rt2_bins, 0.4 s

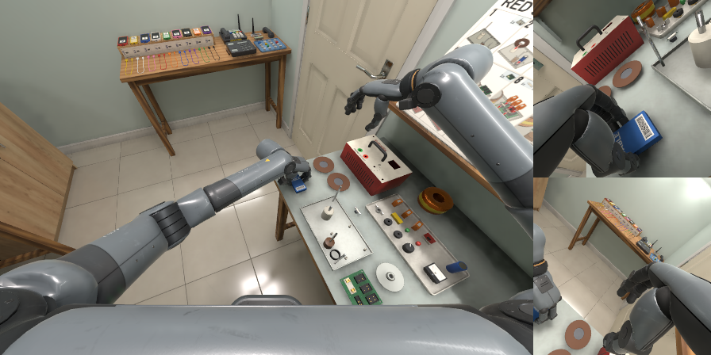R 588 -265 1110, 11 6 -99, 86 50 13, 57, tips 17 10 123, 27 84 125, 6 84 125, -16 83 121. L 571 -124 824, 3 -5 -100, -35 93 -6, 39, tips 16 -13 124, 25 -69 125, 6 -69 125, -13 -42 57. Base. Head 0 54. Camera 124 -1 1468, 58 0 -81, 0 -100 0

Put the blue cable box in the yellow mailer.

0 128 128 128 128 128 128 104 128 128 128 128 128 128 128 128 128 128 128 128 127 129 137 106 121 128 191 128 128 128 128 128 128 128 128 128 128 128 128 128 128 128 128 128
